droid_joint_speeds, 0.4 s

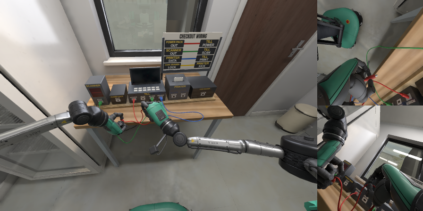R joints 58 46 -87 116 -65 -42 116, 517 23 928, 74 49 -45, 35 28 89, 0, tips 17 38 107, 19 51 109, 7 45 64, -10 43 56, -22 42 51. L joints 67 62 -73 120 -112 56 35, 508 123 867, 77 -49 -40, 47 2 88, 1, tips 17 -34 106, 19 -56 108, 7 -45 63, -10 -43 56, -22 -42 51. Torso joints 227. Base. Head -6 34. Camera 150 -9 1283, 73 -8 -68, -10 -100 1

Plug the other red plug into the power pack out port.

[0.07, -0.03, -0.07, -0.08, 0.16, 0.17, -0.01, 1.00, 0.000, 0.000, 0.000, 0.000, 0.000, 0.000, 0.000, 0.000, 0.000, 0.000, 0.000, 0.000, 0.000, 0.000, 0.000, 0.15, -0.05, -0.06, -0.16, -0.07, 0.21, -0.63, 1.00, 0.000, 0.000, 0.000, 0.000, 0.000, 0.000, 0.000, 0.000, 0.000, 0.000, 0.000, 0.000, 0.000, 0.000, 0.000, -0.001, 0.000, 0.000, 0.000, 0.00, 0.00]
